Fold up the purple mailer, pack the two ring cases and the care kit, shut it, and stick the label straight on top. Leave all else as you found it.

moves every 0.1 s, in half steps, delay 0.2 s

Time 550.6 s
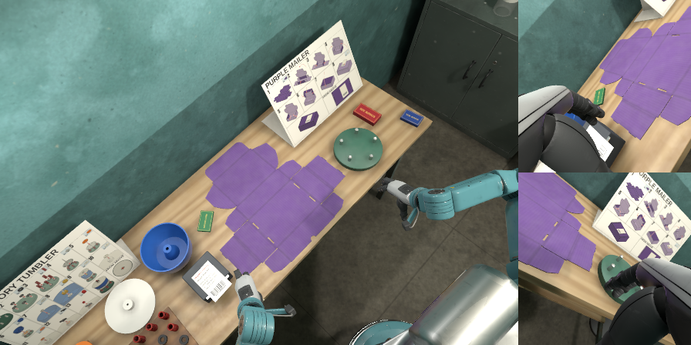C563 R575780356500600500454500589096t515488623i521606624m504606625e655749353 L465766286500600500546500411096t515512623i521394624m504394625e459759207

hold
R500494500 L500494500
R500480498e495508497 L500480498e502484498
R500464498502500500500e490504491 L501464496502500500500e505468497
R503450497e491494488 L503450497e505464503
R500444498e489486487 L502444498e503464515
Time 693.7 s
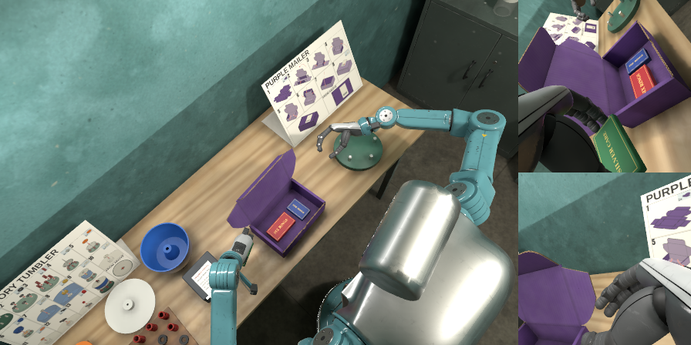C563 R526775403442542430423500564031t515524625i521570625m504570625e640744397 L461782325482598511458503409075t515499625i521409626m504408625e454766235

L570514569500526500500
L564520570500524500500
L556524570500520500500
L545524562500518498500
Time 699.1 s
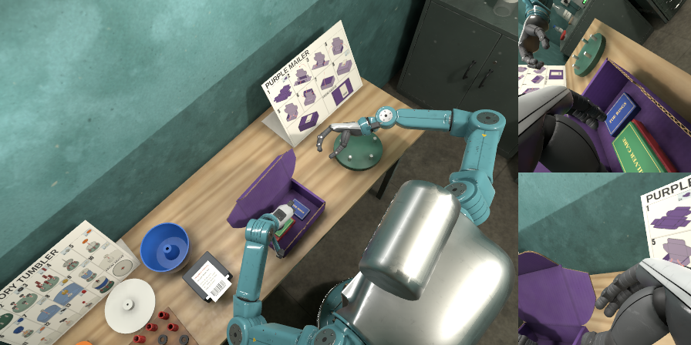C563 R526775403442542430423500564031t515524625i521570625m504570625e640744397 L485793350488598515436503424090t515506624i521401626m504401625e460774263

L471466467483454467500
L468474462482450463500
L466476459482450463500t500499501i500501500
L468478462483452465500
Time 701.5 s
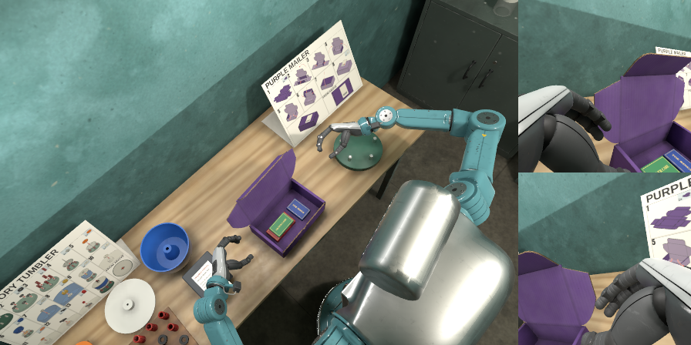C563 R526775403442542430423500564031t515524625i521570625m504570625e640744397 L454776320562556556564506423047t516486625i521422626m504425626e474782217

L479498483508480481500t500495500i500506500m500504500
L485498486506484485500t500495500m500502500
L490498490505488489500t500498500i500502500
L493500494501492494500t500495499i500504499m500502499
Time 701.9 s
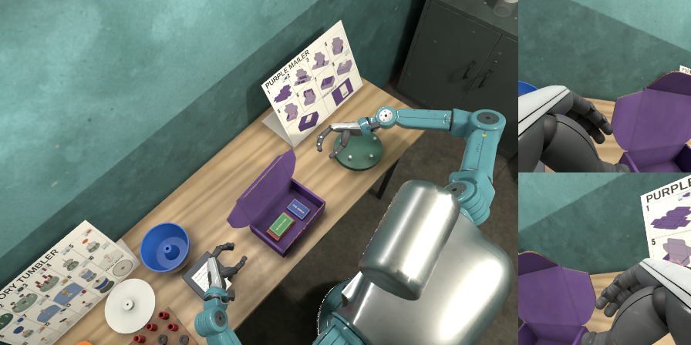C563 R526775403442542430423500564031t515524625i521570625m504570625e640744397 L450775317560545566574502433037t516481625i521429626m504429626e479784214

Lt499497500i500501500m500500499
L500500500500500500500m500499500
Lm500499500
hold
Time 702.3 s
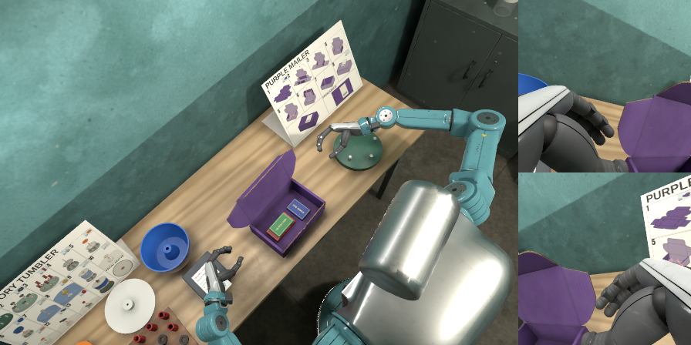C563 R526775403442542430423500564031t515524625i521570625m504570625e640744397 L449775316558542569577499436030t515476625i521431625m504431625e480784214

B496499502
B484496507
B469492513
B457488517
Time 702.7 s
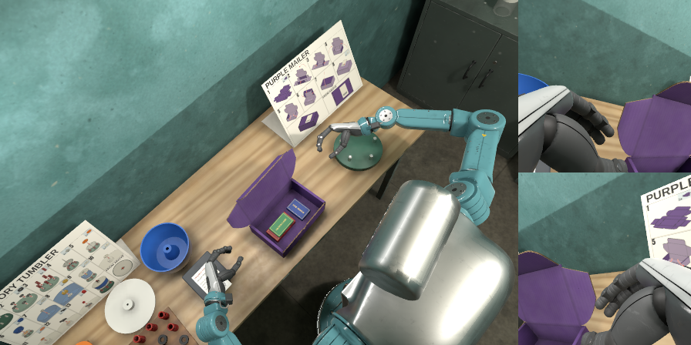C563 R527775402443542430423500563031t515524625i521570625m504570625e641744396 L450775315558542570577499436031t515476625i521431626m504430625e483784212

B453487519
B459489517
B472493512
B488497505
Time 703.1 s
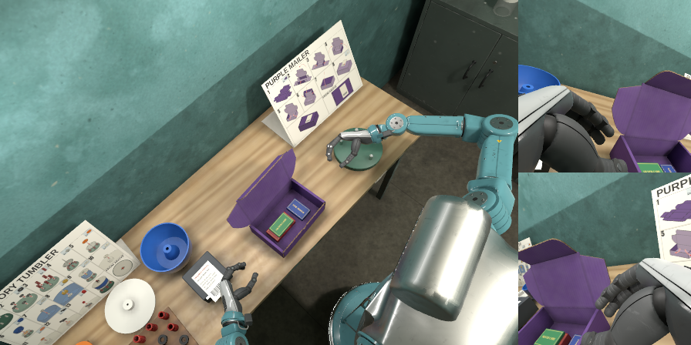C563 R538774389447542427419500559031t515524625i521570625m504570625e651744390 L467775297554542573580500441031t515476625i521431626m504430625e504784197

hold
hold
hold
hold
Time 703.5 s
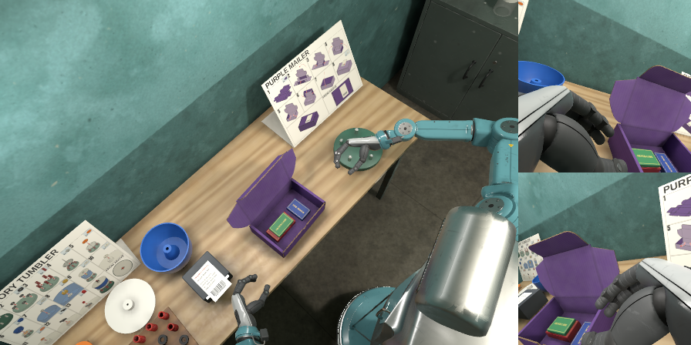C563 R539775387447542426419500558031t515524625i521570625m504570625e653744389 L469775295553542573581500441031t515476625i521431626m504430625e507784195

hold
hold
R489500512 L488498516i500501500m500501501
R476502525500502500500 L474498533500502500500
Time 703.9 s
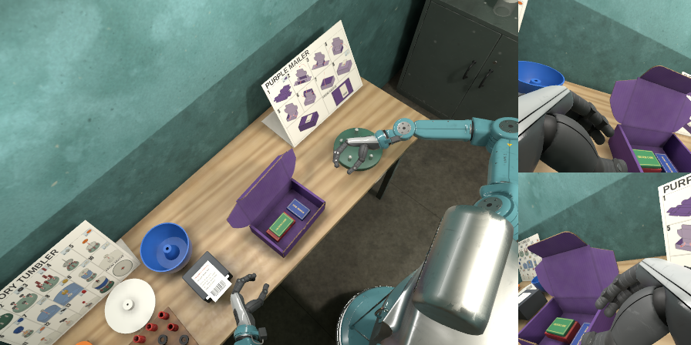C563 R539775387447542426419500558031t515524625i521570625m504570625e653744389 L469775295553542573581500441031t515476625i521431626m504430625e507784195

R460504540500504500500 L457498554500504500500
R449504552500506500500 L448496566500504500500
R440502558 L441494577i500499500
R433500561500504500500 L436494582500504502500
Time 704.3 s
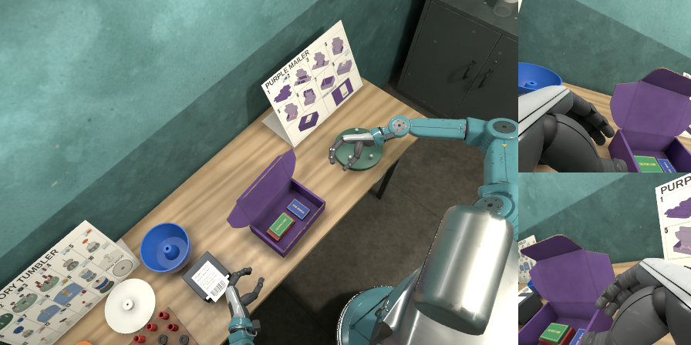C563 R532775395446542427420500560031t515524625i521570625m504570625e645748391 L461774305555542572579499439030t515476625i521431626m504431626e498783205

R425494557500506500500 L434494583
R422492552e411502511 L434494583500504500500
R424490544502504500500 L439494580
R430490537 L442496575500502502500m500499500
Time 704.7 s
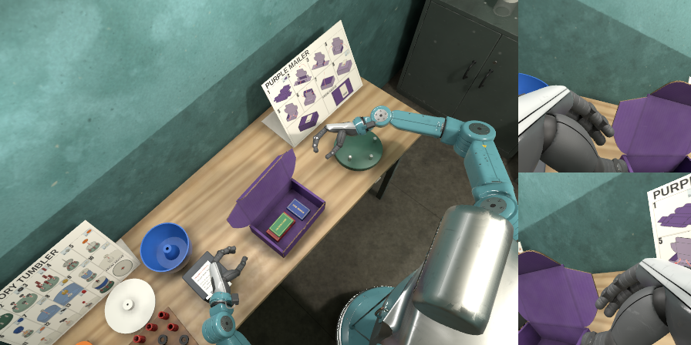C563 R519774405444542428421500562031t515524624i521570625m504570625e627752393 L449773320557542570578500437030t515476625i521431626m504431626e486779224

R445494526 L454496559500502502500
R459496519 L467496544
R477498511 L482498525
R493498505500502500500
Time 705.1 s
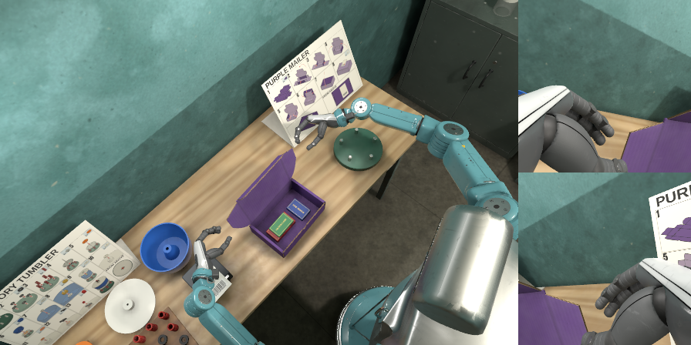C563 R506773413443542429422500562031t515524625i521570625m504570625e612752393 L439772334559542569576499435031t515476625i521430626m504430626e481772240

hold
hold
hold
hold
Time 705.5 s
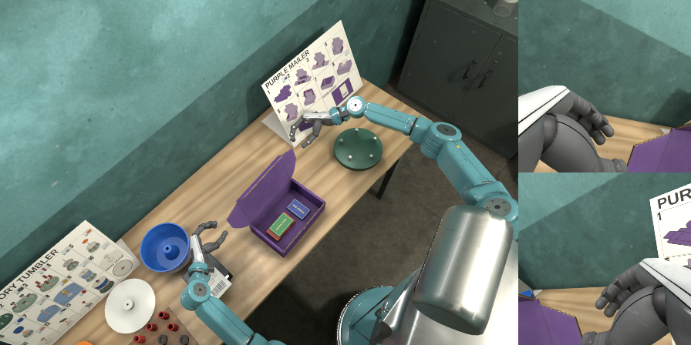C563 R504773414443542429422500563031t515524624i521570625m504570625e611752393 L437772336559543569576500435031t515476625i521430626m504430626e480771242

hold
R498500502
L498500502
hold
R500500500
L502500500
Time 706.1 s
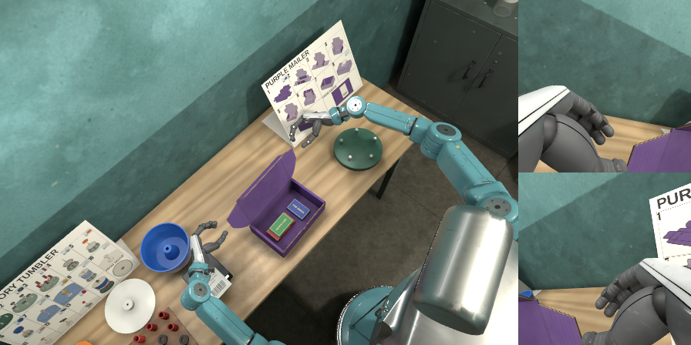C563 R504773414443542430422500563031t515524624i521570625m504570625e610752393 L437772336559542569576500435031t515476625i521430626m504430626e480771242

hold
R495502493t500503499i500499500 L507502506t500498500i500502500m500502500
R488504483t500507499i500497500m500499500 L515502516
R478504470t500501500i500501500m500501500 L526504529t500496499i500503499m500502499
R471506458t500503500i500498500m500499500 L535506537t500499500i500501500m500502500
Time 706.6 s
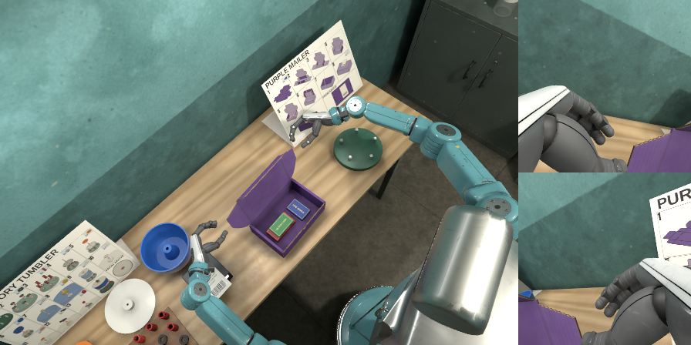C563 R502773412443542430422500563028t515526624i521569625m504570625e610752393 L439772337559543569576500435028t515475625i521432626m504431626e481772242

R469506456t500499500m500498500 L536508539500498500500t500499500i500501500m500502500
R472506463t500501500i500499500m500499500 L531506534m500501500
R481504475t500506499i500496499m500498500 L521504523
Rt500499500i501500500m500501500 L510500510
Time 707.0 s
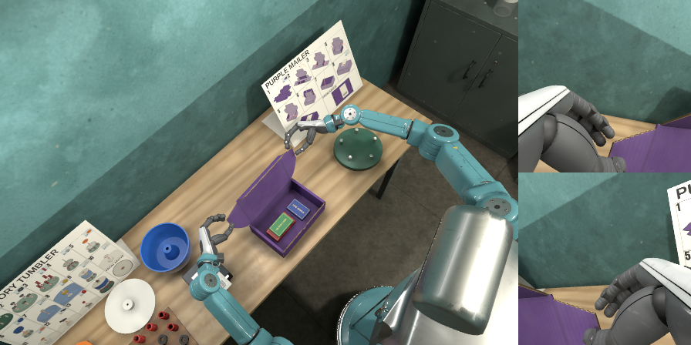C563 R496774404443542430422500563025t515528624i521567625m504568625e608753392 L446774345558543569577500436025t515473625i521433625m504433626e484775245

Rt500503500i500497500m500499500
R500500500t500497501i500501501m500498501
Rt500502500i500496500m500496500 Lt500494500i500505500m500505500
Rt500503500i500495500m500495500
